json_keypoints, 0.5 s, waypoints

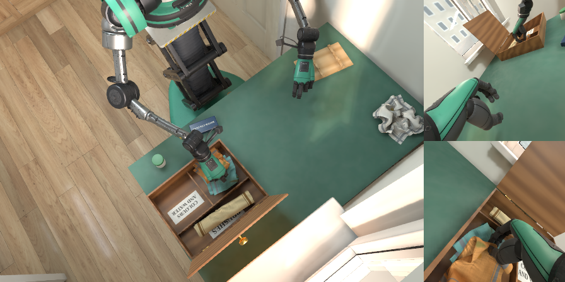R 590 -252 845, 0 0 -100, 100 4 0, 0, tips 17 41 123, 23 57 125, 7 56 125, -10 43 56, -22 42 51. L 522 193 904, 19 -17 -97, -69 68 -26, 30, tips 14 -24 125, 24 -69 126, 6 -69 126, -10 -40 66, -22 -39 59. Base. Camera 951 -352 2203, -34 11 -93, 59 80 -12
{"right": {"points": [589.7, -251.2, 964.7, 580.2, -252.1, 844.6, 600.2, -251.2, 844.7], "thumb": [16.8, 41.1, 123.1], "index": [23.3, 56.5, 125.0], "middle": [6.6, 55.6, 124.6], "ring": [-10.2, 43.3, 55.7], "little": [-21.9, 41.7, 50.7]}, "left": {"points": [499.7, 213.4, 1020.3, 505.4, 209.6, 897.9, 539.5, 175.7, 910.7], "thumb": [14.5, -24.5, 124.7], "index": [23.5, -69.3, 125.7], "middle": [6.5, -69.0, 125.6], "ring": [-10.0, -40.0, 65.8], "little": [-21.6, -38.8, 59.4]}, "base": [0.0, 0.0, 0.000]}

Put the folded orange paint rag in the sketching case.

{"right": {"points": [630.7, -251.5, 958.7, 615.1, -252.5, 839.3, 635.1, -251.6, 838.4], "thumb": [16.5, 54.2, 118.1], "index": [21.9, 48.5, 122.0], "middle": [6.0, 48.8, 121.4], "ring": [-10.3, 43.6, 55.5], "little": [-21.3, 41.4, 51.3]}, "left": {"points": [499.7, 213.6, 1020.2, 505.5, 209.6, 897.9, 539.5, 175.8, 910.7], "thumb": [14.7, -24.9, 124.7], "index": [23.5, -68.8, 125.6], "middle": [6.5, -69.1, 125.6], "ring": [-10.1, -40.1, 65.5], "little": [-20.9, -39.0, 59.3]}, "base": [0.1, 0.0, 0.000]}
